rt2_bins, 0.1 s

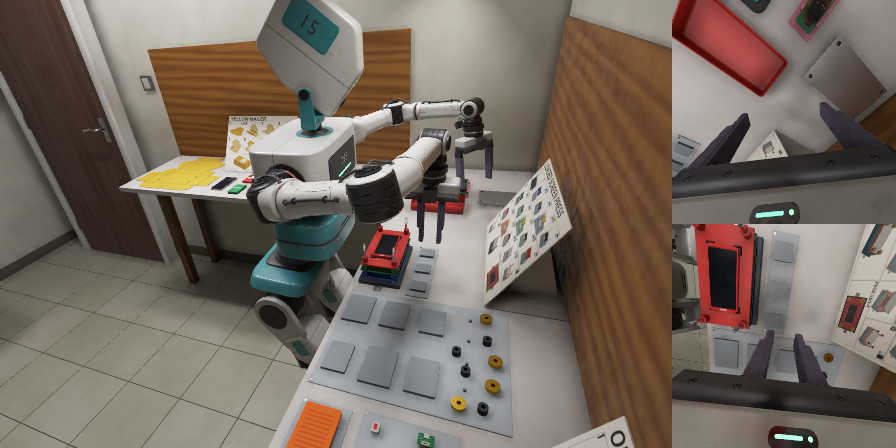R 391 -50 974, 0 0 -100, 100 0 0, 34. L 489 428 933, 13 -6 -99, 68 73 5, 119. Base. Camera 488 -897 1516, -34 80 -50, 93 34 -9

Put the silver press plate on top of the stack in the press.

0 128 128 128 128 128 128 188 139 140 124 125 125 147 5 128 128 128
